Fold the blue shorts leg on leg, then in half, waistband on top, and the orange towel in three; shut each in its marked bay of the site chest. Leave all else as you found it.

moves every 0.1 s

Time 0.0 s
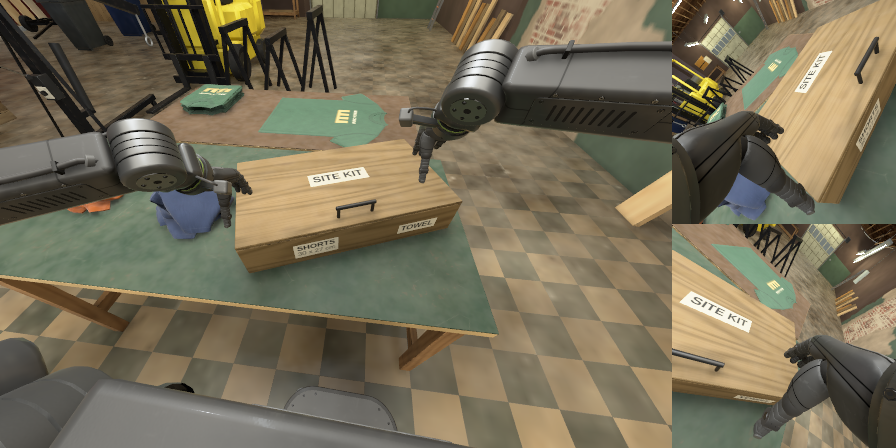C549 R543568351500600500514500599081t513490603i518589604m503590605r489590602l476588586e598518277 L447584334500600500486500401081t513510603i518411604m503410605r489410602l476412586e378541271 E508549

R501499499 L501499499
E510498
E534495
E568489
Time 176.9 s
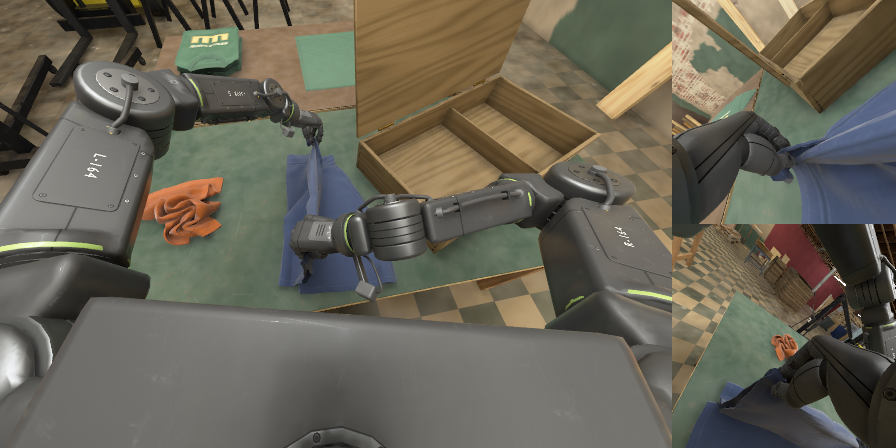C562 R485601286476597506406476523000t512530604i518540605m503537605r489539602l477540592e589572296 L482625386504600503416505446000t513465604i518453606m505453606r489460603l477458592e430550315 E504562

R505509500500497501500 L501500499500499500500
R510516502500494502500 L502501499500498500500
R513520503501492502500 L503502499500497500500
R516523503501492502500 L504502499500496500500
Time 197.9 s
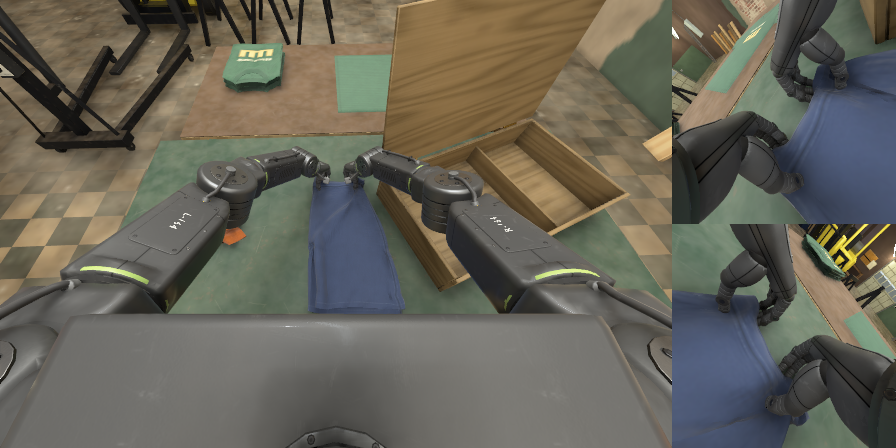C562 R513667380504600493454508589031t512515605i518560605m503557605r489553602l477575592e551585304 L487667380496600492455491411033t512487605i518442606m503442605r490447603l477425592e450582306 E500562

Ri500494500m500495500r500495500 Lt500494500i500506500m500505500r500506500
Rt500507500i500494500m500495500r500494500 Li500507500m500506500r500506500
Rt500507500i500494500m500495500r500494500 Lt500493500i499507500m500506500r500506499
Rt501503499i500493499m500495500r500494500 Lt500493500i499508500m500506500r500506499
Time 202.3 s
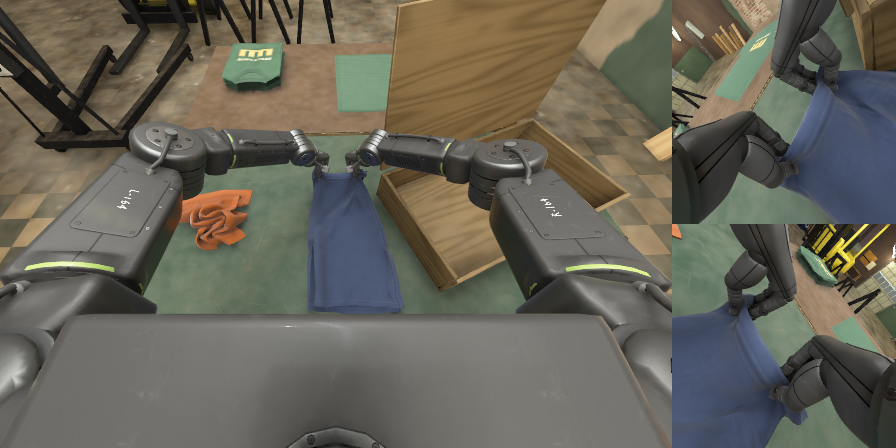C563 R513650376504600493454508589002t513525604i518540605m503539606r489538602l477572593e568572308 L487650375496600492455491411002t513474604i518460605m503461605r490462602l477427592e434567310 E500562

R500480487501500501500 L500479487
R500475483502500501500 L500474483502500499500
R500473480 L499472480
R500473479501500501500e521483497 L499473478501500499500
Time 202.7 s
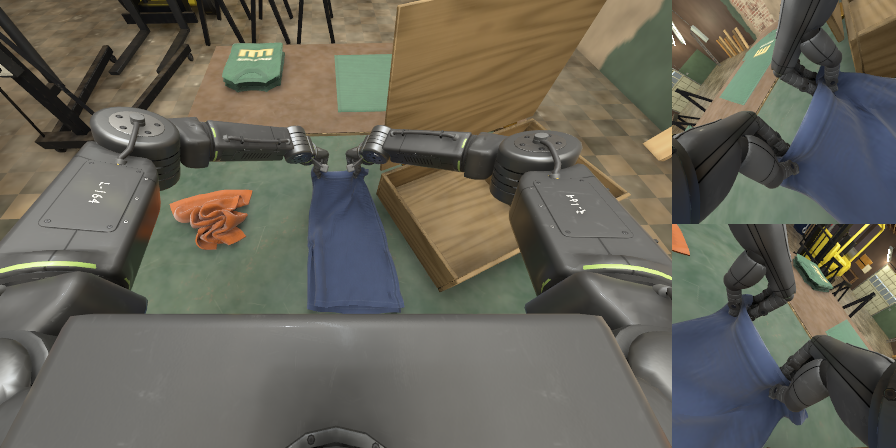C563 R513642370503600495455506589002t513525604i518540605m503539606r489538602l477572593e575567307 L487642370497600495455494411002t513474604i518460605m503461605r490462602l477427592e428561310 E500562

R500475477501500501500 L500475477501500499500
R500477476501500501500 L500478476501500499500
R501479474502500501500 L500479474502500499500e482486495
R501480472 L500480473
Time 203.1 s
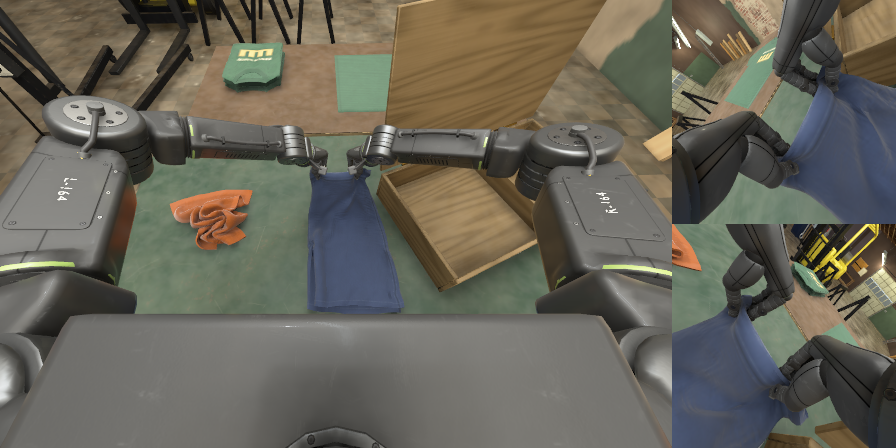C563 R513635362502600497455504589001t513526604i518540605m503539606r489538602l477572593e582563306 L487634362498600497455496411002t513474604i518460605m503461605r490462602l477427592e420556308 E500562

R501481470502500501500 L500481471502500499500
R501483469502500501500 L500483469
R501485469502500501500 L501485468502500499500
R501487468 L501487468502500499500
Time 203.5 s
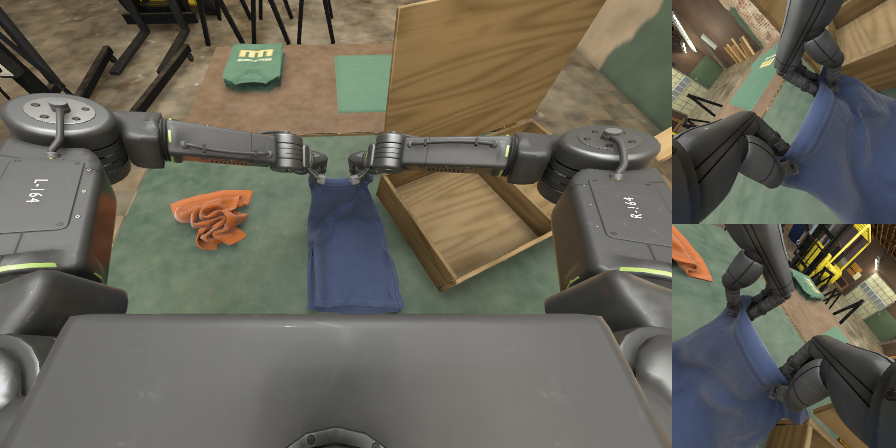C562 R514629352501600500455500589001t513526604i518540605m503539606r489538602l477572593e589561302 L487629352499600500455499411002t513474604i518460605m503461605r490462602l477427592e414553306 E500562

R501490468502500501500e515497492 L501490468502500499500
R501492467502500502500 L501492467502500498500e488499494
R501494467503500502500 L501494467502501498500
R501494466502499502500 L500495466503501498500
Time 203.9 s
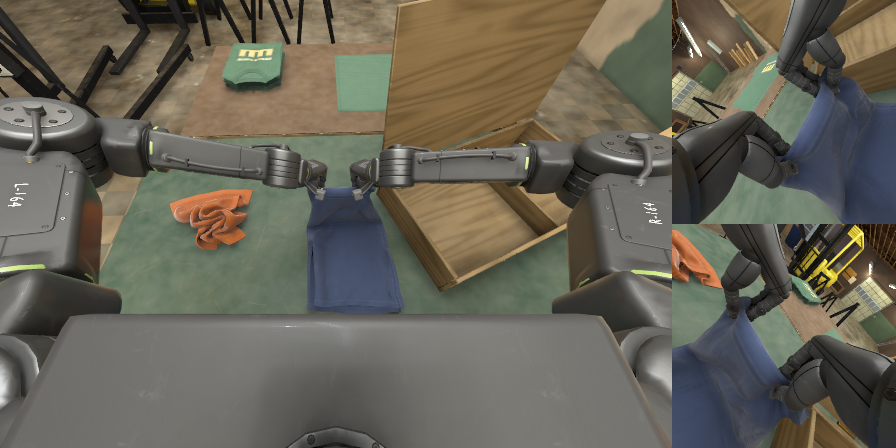C562 R514626341499600503455497589001t513526604i518540605m503539606r489538602l477572593e595561299 L488626341501600503455503411001t513474604i518460605m503461605r490462602l477427592e409552303 E500562

R502495466503500501500 L501495466503500499500
R502496466503500501500 L501496466503500499500
R501497466503500502500 L501497466503500498500
R501498466503500502500e509506491 L501498466503500498500
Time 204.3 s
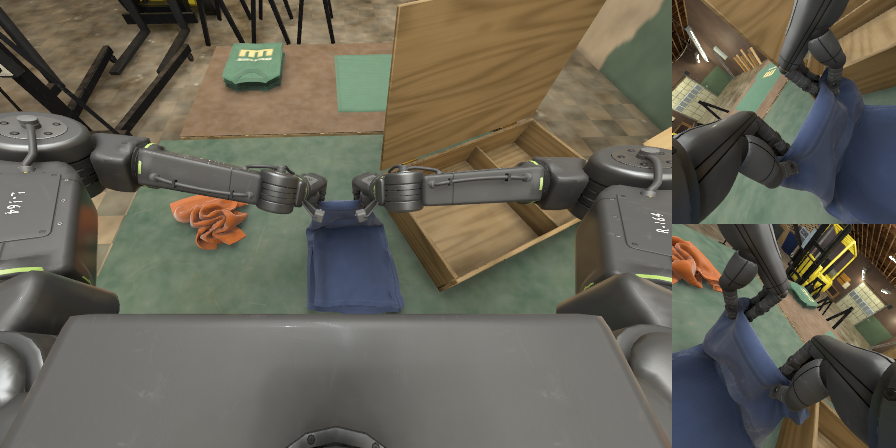C562 R515624330497600507455492589001t513526604i518540605m503539606r489538602l477572593e599563296 L488624330503600507455508411001t513474604i518460605m503461605r490462602l477427592e405555301 E500562

R501500466 L500500466503500498500
R501501466503500501500 L501502466503500499500e498508498
R501504466503499501500 L500505466502500499500e499512497
R501506466503499502500 L501506466503500499500e500514498
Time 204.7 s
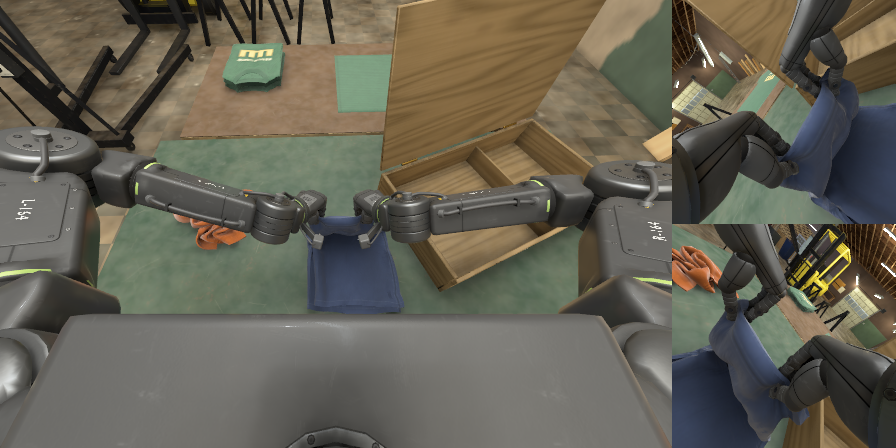C562 R515625319495599511455488588001t513526604i518540605m503539606r489538602l477572593e602567293 L488626318505599510455511411001t513474604i518460605m503461606r490462602l477427592e404559299 E500562

R502509467503500502500 L501509467503500498500
R501511467 L501510467503500498500
R501512468503500501500 L501512468503500498500
R501513468503500501500 L500512468503500499500
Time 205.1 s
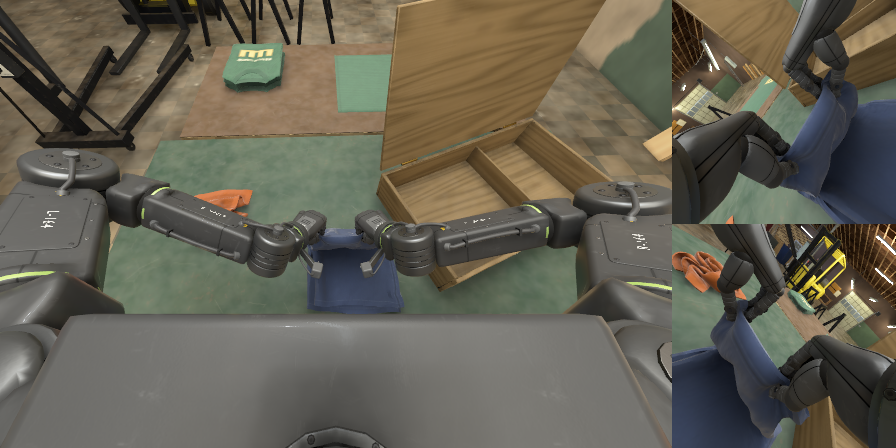C562 R515629308493599514455484588001t513526604i518541605m503539606r489538602l477572593e603573289 L489629307507599514456516412001t513474604i518460605m503461606r490462602l477427592e404567298 E500562

R501513469503500502500e501518489 L501513469503500498500
R501514470503500502500e500518489 L502513469503500498500e501532488
R501515471503500502500e500518488 L503515471503501497500e489554462
R501516473504500502500e501522483 L500516472504500498500e484558451
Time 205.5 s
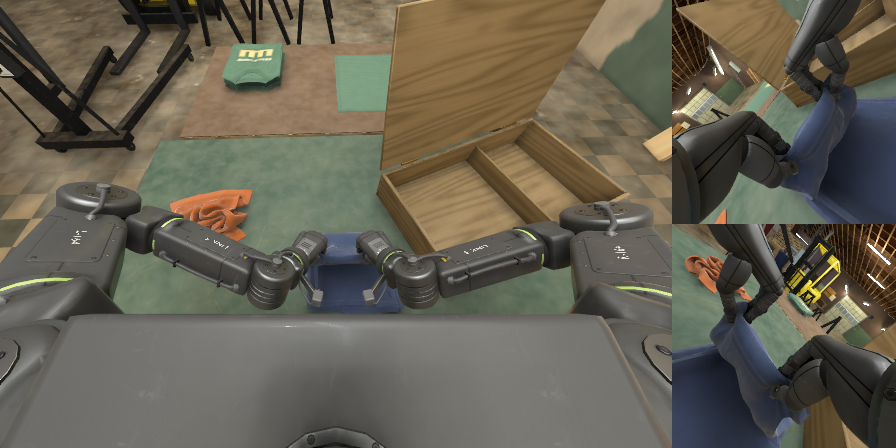C562 R516634298491598518456480587001t513526604i518541605m503539606r489538602l477572593e603580285 L490634297510598518456520413001t513474604i518460605m503461606r490462602l477427592e404579293 E500562

R500518473504500502500e503525477 L498519474504500499500e487549452
R501520473504500502500e504527472 L498520474504500498500e493536461
R502522474504500502500e505526469 L500522475504500498500e496529465
R502522475504500502500e504524467 L501523475504500498500e497526466
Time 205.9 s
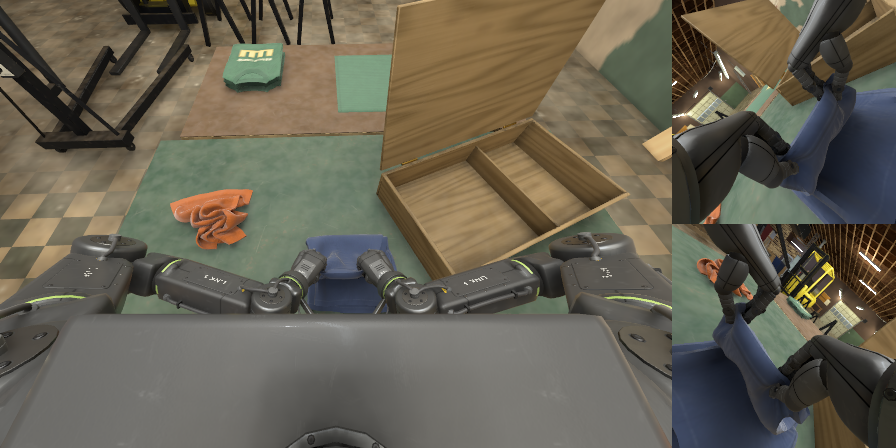C562 R516641289489597523456475586001t513526604i518541605m503539606r489538602l477572593e604589276 L489641289511597522456525414001t513474604i518459605m503461606r490462602l477427592e401594278 E500562

R501523476504500502500e504522467 L501524476504500498500e498523466
R501524477504500502500e503520467 L500524476504500498500e498521465
R501525478504500502500e502518468 L500525478505500497500e498518465
R501525479504500502500e501516469 L500525479505500497500e498516466
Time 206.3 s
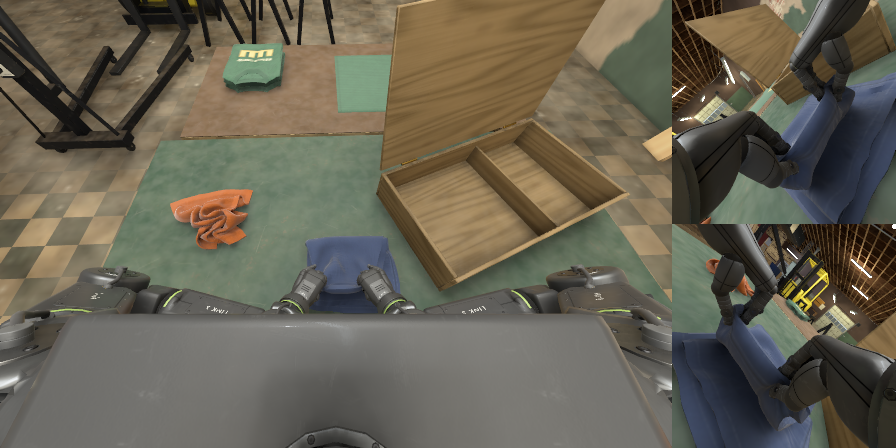C562 R516650282486595528457469585001t513526604i518541605m503539606r489538602l477572593e605596265 L490650282514595527457531415002t513474604i518459605m503461606r490462602l477427592e400602266 E500562

R501523482504500502500e500513474 L500523483504500498500e499512471
R501519486503500502500e500509479 L500519486e500509478
R500512492e500505487 L500512492502500499500
hold
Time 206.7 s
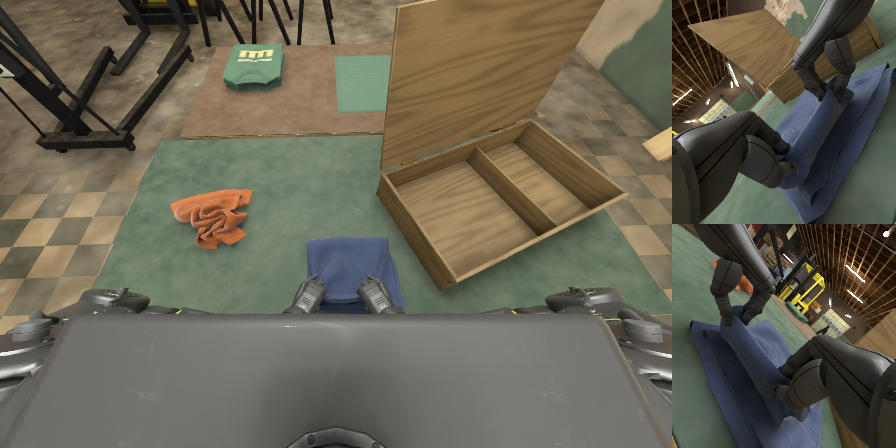C562 R517656278485594531458466584001t513526604i518541605m503539606r489538602l477572593e605600257 L490656278515594531458534416002t513474604i518459605m503461606r490462602l477427592e400606257 E500562

hold
R500500499
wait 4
L500500500
hold
hold
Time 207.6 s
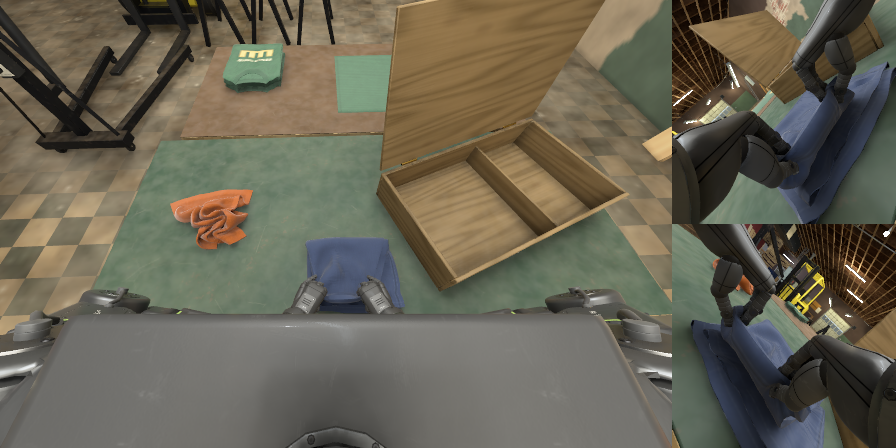C562 R517657278485594530458466584001t513526604i518541605m503540606r489538602l477572593e605601256 L490656278515594531458534416002t513474604i518459605m503461606r490462602l477427592e400606257 E500562

hold
R500501499 L500502499
R500503499 L500504499e499503493
R500505498 L500505498e499503490
R500506498 L500506498e499503489
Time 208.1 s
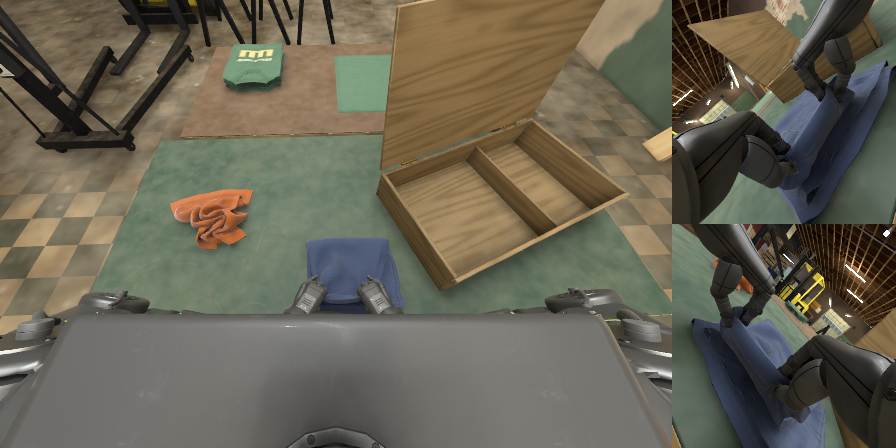C562 R517657278485594530458466584001t513526604i518541605m503540606r489538602l477572593e605601256 L490657278515594531458534416002t513474604i518459605m503461606r490462602l477427592e400607255 E500562

R500506498 L500505498e500502493
R500505499 L500505499
R500503499
L500502500
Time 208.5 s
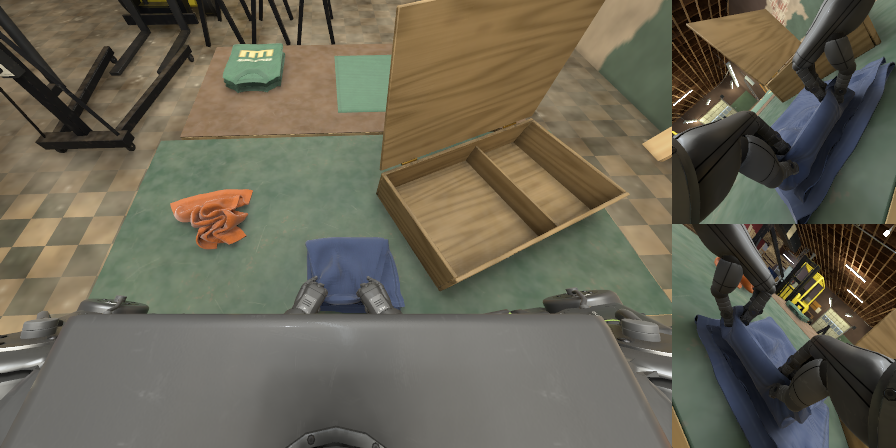C562 R517659278485594531458466584001t513526604i518541605m503540606r489538602l477572593e604601256 L490659278515594531458535416002t513474604i518459605m503461606r490462602l477427592e400607254 E500562

hold
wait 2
Rt506543473i495473483r500501500 Lt506458474m502514491
Rt504533483i498485491m501496495r499508501l500501500 Lt504467484i498515492m501504496r499492502l500499500
Rt500506498i500508500m500515500r497522503 Lt500494498i500491500m500484500r498479502l500501500
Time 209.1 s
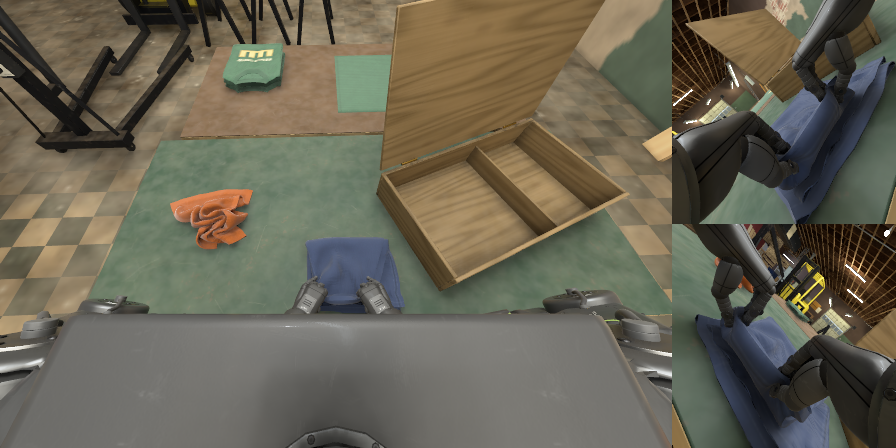C562 R517659277485594530458466584002t513528604i518543605m503542606r489542603l476572593e604601256 L490659278515594531458534416002t514473603i518458605m504458606r489458603l477426592e400607254 E500562

Rt499484501i500524501m500529501r499526501l500500499 Lt499515501i500474501m500474501r499474501
Rt499479501i500526500m500524500r501524499l501500499 Lt499521501i500472499m499474499r499476499l501503500
Rt500478501i499524499m501518499 Lt499522501i499477498m500481498r501485498l500501500
Rt500491500i499510499m500507498r501507499l501500500 Lt500510500i500491499m500492499l500500499
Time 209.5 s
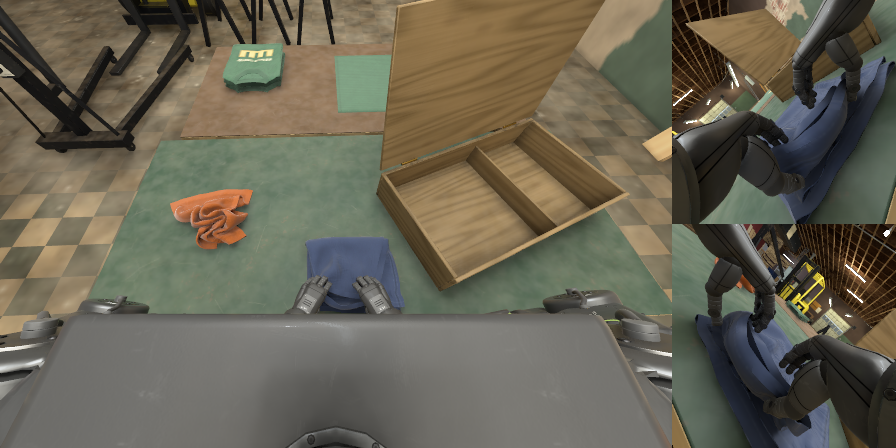C562 R517659277485594530458466584049t513509604i517570605m503569606r489569603l477572592e604601256 L490659278515594531458534416049t512491604i518429605m503430605r489432602l477429592e400607254 E500562

Ri500502499m500502499 Lt500502500i500499500m500498500r501497499
Rt500501500i500498500
Ll500499500
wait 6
R500500494 L499500493
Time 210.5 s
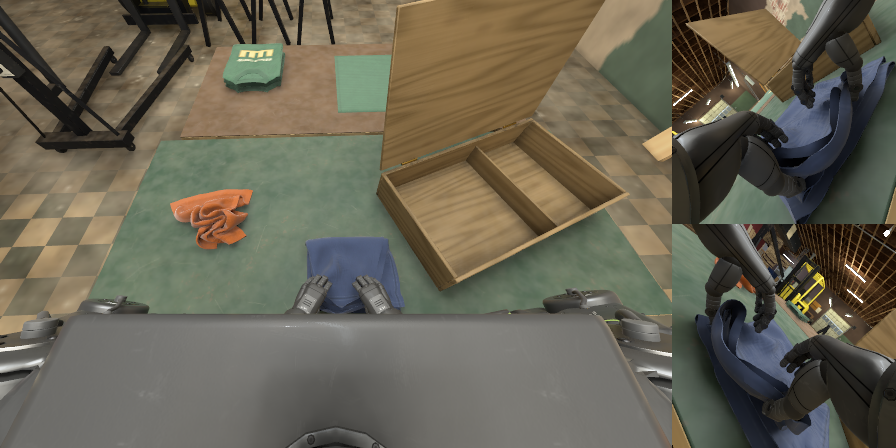C562 R517659277485594531458466584049t513509604i517570605m503570605r489570603l477572592e604601256 L490659278515594531458535416050t512492604i518430605m503430605r489430602l477428592e400607254 E500562

R500500488 L499500487e498502487
R502500479e502502486 L497500479e497502478
R504499474e504502477 L496499474e496501475
R508498470e508499471 L492498470e493498473
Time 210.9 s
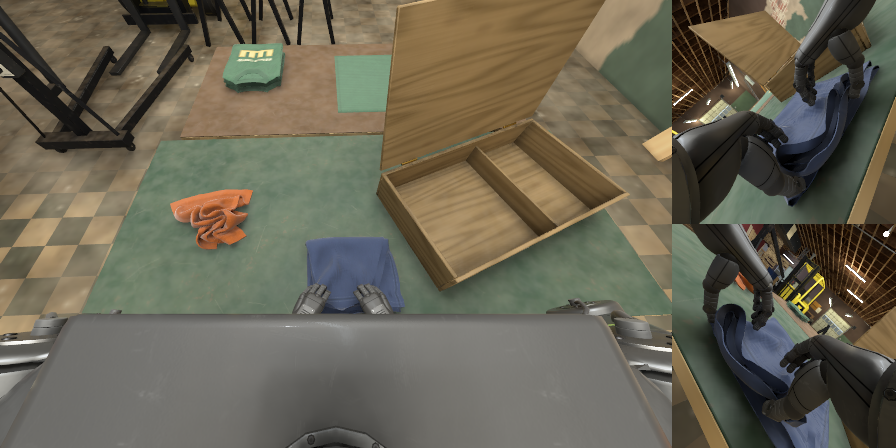C562 R518659270485594530458466584049t513509604i517570605m503570605r489570603l477572592e605602252 L489659271515594531458534416049t512492604i518430605m503430605r489430602l477428592e399608248 E500562

R511497470e511495470 L489496470e490495472
R516495476501500500500e514489477 L484495476
R520494483 L480493484
R525493491502500501500 L474492491
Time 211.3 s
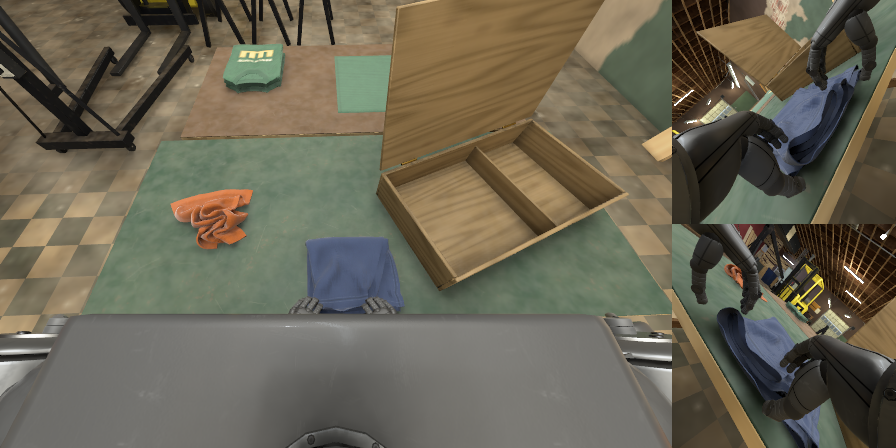C562 R523658263485594531458465584049t513509604i517570605m503570605r489570603l477572592e609599244 L483658263516594531458535416049t512492604i518430605m503430605r489430602l477428592e395605240 E500562

R527494496502500501500 L470491496
R524493499 L472490499499500500500
R518493502 L477490502499500501500
R513492508 L483490508498500501500
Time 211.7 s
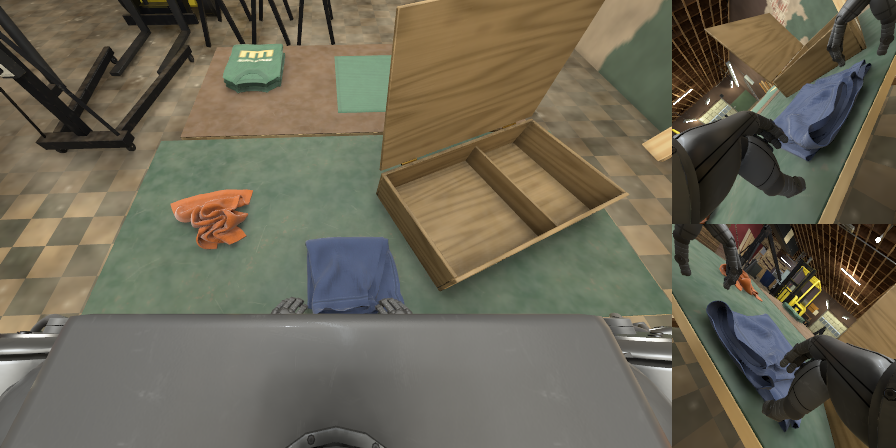C562 R531655263484593533458463583049t513509604i517570605m503570605r489570603l477572592e615592242 L474654263515594530457534416049t512492604i518430605m503430605r489430602l477428592e387596239 E500562

R510492516499500499500 L486489516498500501500
R507491524498500499500 L489489524497500501500
R506490530497500499500 L490489530497500502500
R505490533 L492489534497500502500
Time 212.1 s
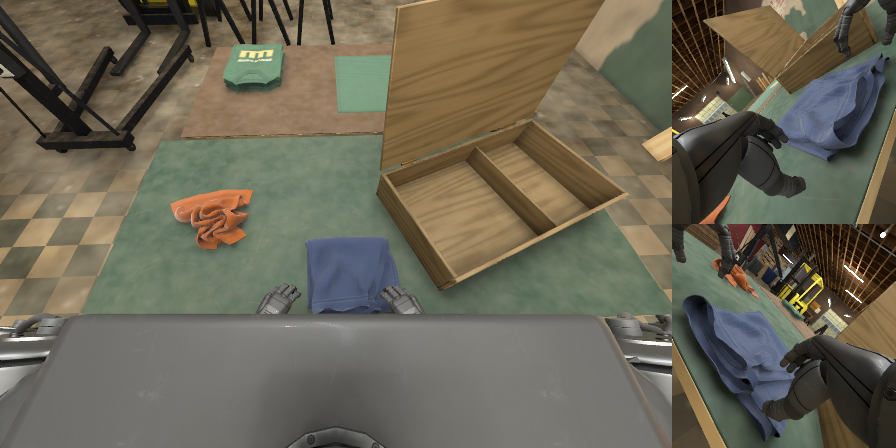C562 R534652271485594530457466584049t513509604i517570605m503570605r489570603l477572592e618587244 L470651271514596526457530415049t512492604i518430605m503430605r489430602l477428592e383591242 E500562

R504490535498500499500 L493490536497500502500
R502490535498500498500 L495490535
R501490534497500498500 L497491533497500502500e498493519
R500491532496500498500e501493518 L499491531496500502500e500495521
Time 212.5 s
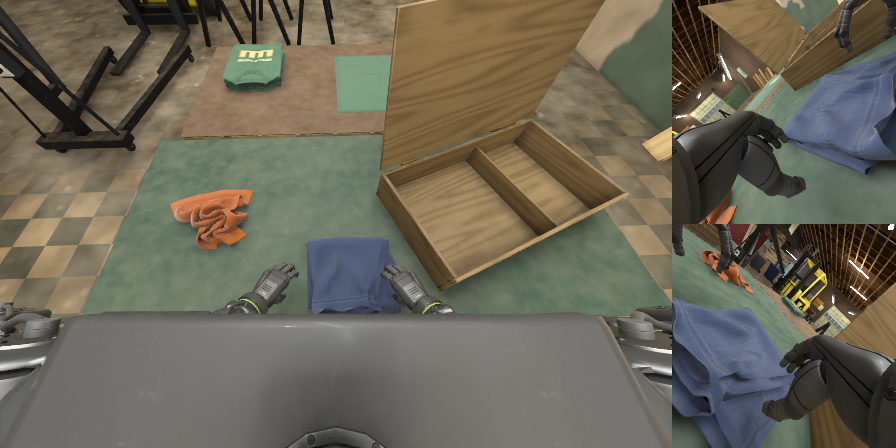C562 R535649283486595527457470585049t513509604i517570605m503570605r489570603l477572592e620583248 L468647283512597523456525414049t512492604i518430605m503430605r489430602l477428592e381587248 E500562

R500491530495500497500 L500492530495500503500e501496521
R500491530494500497500 L501492530495500503500e503496520
R499491529493500497500 L501492529495500503500e504496521
R499491529493500497500 L502492529495500503500
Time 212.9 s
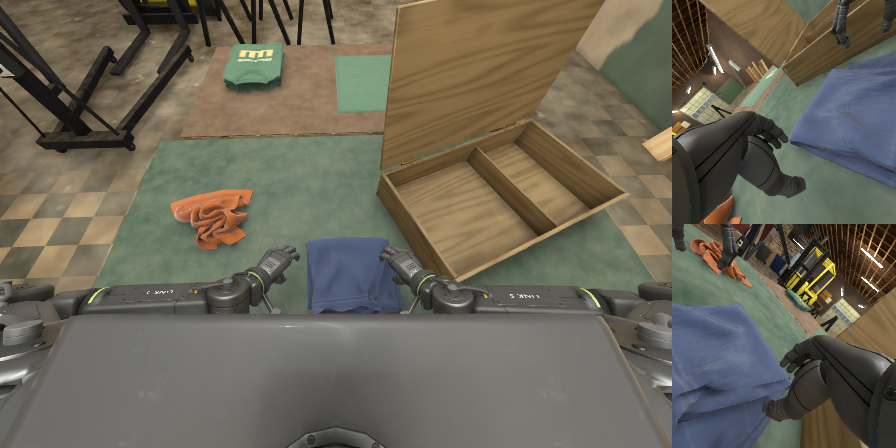C562 R535646294490598520456478587049t513509604i517570605m503570605r489570603l477572592e620580255 L468645293508598516455518412049t512492604i518430605m503430605r489430602l477428592e382585255 E500562

R498491529493500496500 L502492529495499503500
R498491529494500496500 L503493530494499503500
R497492529494500496500 L504493530494500503500
R497492530493500497500 L506493530495500502500
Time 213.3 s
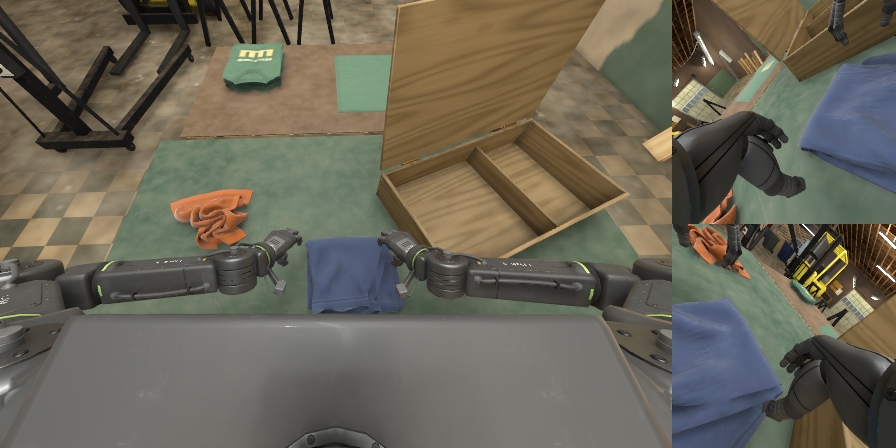C562 R534644304494599512455487588049t513509604i517570605m503570605r489570603l477572592e618579262 L469643304504599509455510411049t512492604i518430605m503430605r489430602l477428592e384585263 E500562

R497492530493500497500 L506493530495500503500
R496492530493500497500 L507494530495500503500
R495492529494500496500 L508494529495500503500
R496493525495500497500 L508495525495500502500
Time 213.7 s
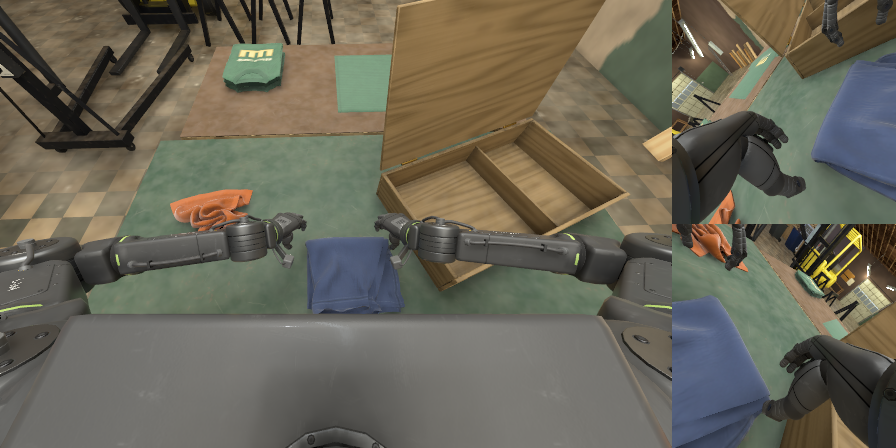C562 R533641314498600503454496589049t513509604i517570605m503570605r489570603l477572592e615577270 L472641314501600503455503411049t512492604i518430605m503430605r489430602l477428592e388584271 E500562

R496495519496500498500e492494519 L507496519e510497519
R497496511 L504498510498500501500
R499498504499500499500
hold
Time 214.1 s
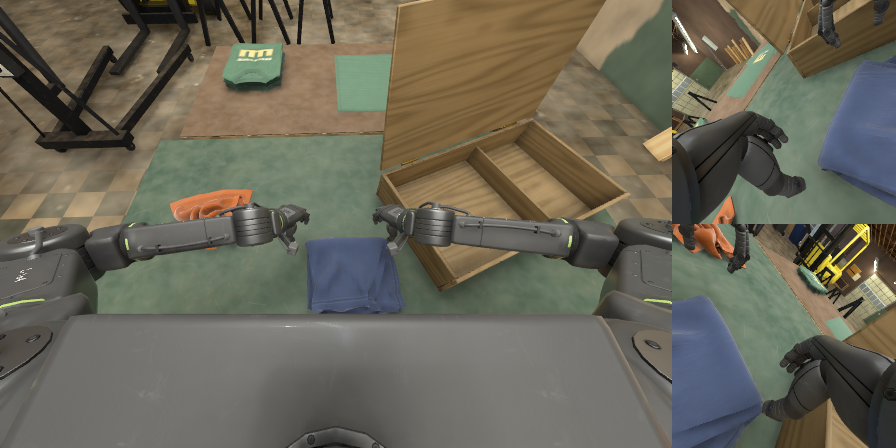C562 R532640318500600500454500589049t513509604i517570605m503570605r489570603l477572592e613576275 L473640318500600500455500411049t512492604i518430605m503430605r489430602l477428592e391583276 E500562

hold
hold
R498502500499502500500t500497500i500503500m500503500r500503500l500503500 L504502499499499500500t500503500i500497500m500497500r500497500l500497500
R497504500498503499500t500492500i500508500m500508500r500509500l500507498 L508504499498497501500t500508500i500492500m500492500r500491500l500493498
